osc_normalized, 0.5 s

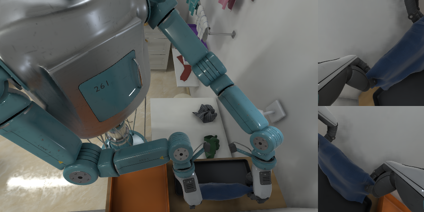R 506 -39 441, 18 10 -98, 77 -64 8, 0, tips 16 39 123, 22 54 125, 4 53 124. L 649 108 448, 14 4 -99, -71 70 -8, 1, tips 17 -41 123, 20 -57 124, 4 -57 124. Base. Camera 403 -169 1079, -29 42 -86, 75 66 8

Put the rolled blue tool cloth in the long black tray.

[-0.042, 0.039, -0.105, 0.044, 0.047, -0.002, 0.99, 0.000, 0.000, 0.000, 0.000, 0.000, 0.000, 0.000, 0.000, 0.000, -0.041, 0.046, -0.082, 0.046, 0.044, -0.001, 1.00, 0.000, 0.000, 0.000, 0.000, 0.000, 0.000, 0.000, 0.000, 0.000, 0.000, 0.000, 0.000]
